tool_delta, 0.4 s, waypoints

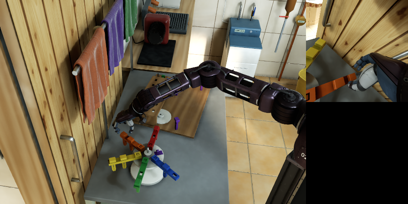R -106 942 918, 0 100 0, -99 0 10, 39, tips 13 14 104, 20 65 105, 6 65 105, -8 34 55, -18 33 50. Base. Camera 1093, 1 65 76, 100 -2 0

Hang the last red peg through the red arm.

R499501501500500500501t500500500i500500500m500500500r500500500l500500499 B484482418
